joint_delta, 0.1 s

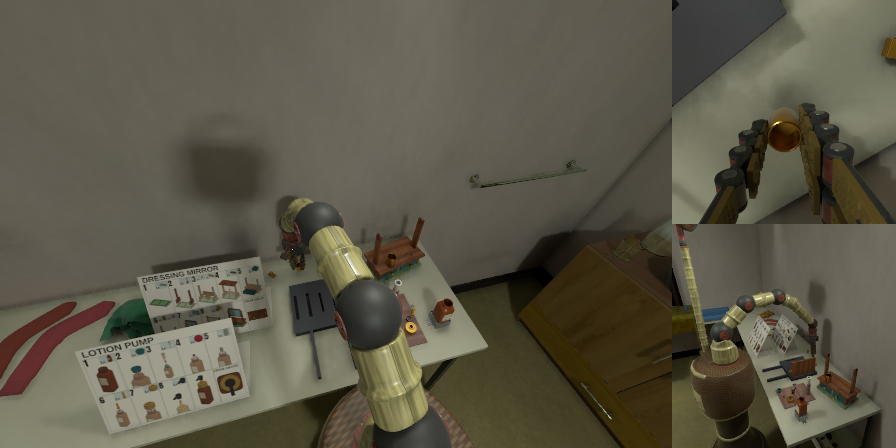R joints 8 49 27 59 -3 42 47, 758 -118 66, 4 -5 -100, 80 60 1, 26. Torso joints 318. Base. Head -33 43. Camera 52 145 1015, 61 -40 -69, -55 -84 0

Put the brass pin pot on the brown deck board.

R501472498515501514498474 B500500500
